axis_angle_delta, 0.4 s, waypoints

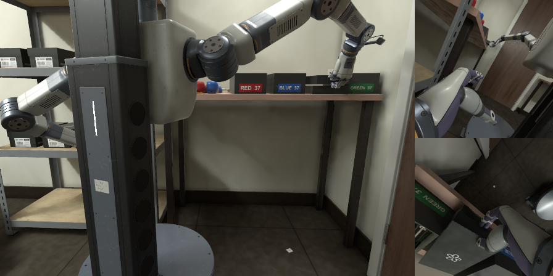R 641 -575 891, 84 41 -35, -33 -12 -94, 29, tips 15 25 124, 24 68 125, 6 71 125, -10 43 56, -22 41 51. L 195 277 595, -45 -86 -24, -79 51 -34, 96, tips 15 12 123, 21 -106 124, 4 -106 125, -13 -107 122, -28 -104 102. Base. Camera -588 -461 854, 90 37 -21, 38 -93 0

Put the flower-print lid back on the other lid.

right position: 0.0 0.0 -0.5; gripper: 1.4; thumb: 0.2 3.0 -1.0; index: -0.2 -1.4 -0.4; middle: -0.1 -2.1 -1.0; ring: 0.0 0.0 0.0; little: 0.1 0.0 0.0
left position: 0.0 0.0 0.0
base: 0.0 0.0 0.0
